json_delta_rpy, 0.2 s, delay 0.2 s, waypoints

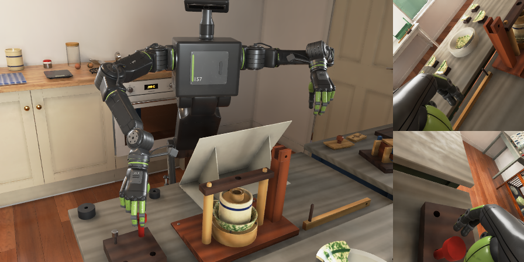R 653 -315 868, 0 0 -100, 98 -21 0, 56, tips 15 11 124, 24 82 125, 6 82 125, -10 40 66, -21 39 59. L 409 336 1099, 0 0 -100, -99 14 0, 54, tips 15 -12 124, 24 -81 126, 6 -82 125, -10 -40 66, -22 -39 60. Base. Camera 1516 -327 1483, -91 18 -37, 18 98 3

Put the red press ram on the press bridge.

{"right": {"position": {"x": -0.2, "y": 0.5, "z": 0.2}, "rotation": {"roll": -0.5, "pitch": 0.4, "yaw": 0.5}, "grip": 0.43, "thumb": {"thumb_x": 0.1, "thumb_y": 7.3, "thumb_z": 0.0}, "index": {"index_x": 0.0, "index_y": -8.7, "index_z": 0.0}, "middle": {"middle_x": 0.0, "middle_y": -8.7, "middle_z": 0.1}, "ring": {"ring_x": -0.1, "ring_y": -0.1, "ring_z": 0.0}, "little": {"little_x": 0.4, "little_y": 0.1, "little_z": 0.1}}, "left": {"position": {"x": -0.4, "y": 0.6, "z": 0.2}, "thumb": {"thumb_x": 0.4, "thumb_y": 0.2, "thumb_z": 0.0}, "index": {"index_x": -0.1, "index_y": -0.2, "index_z": 0.0}, "middle": {"middle_x": -0.1, "middle_y": -0.9, "middle_z": -0.1}, "ring": {"ring_x": 0.0, "ring_y": 0.0, "ring_z": -0.1}, "little": {"little_x": 0.2, "little_y": 0.0, "little_z": 0.1}}, "base": {"forward": 0.7, "left": -0.2, "turn_left": 0.0}}
